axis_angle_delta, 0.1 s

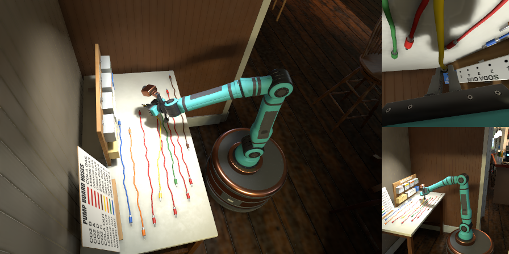R 724 -298 82, 51 -64 -57, 78 63 -1, 13. Camera 907 649 1229, -28 -52 -81, -94 31 12

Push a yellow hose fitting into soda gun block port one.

position: 2.5 2.4 0.4; rotation: 0.01 -0.04 1.00 12.5; gripper: 0.0
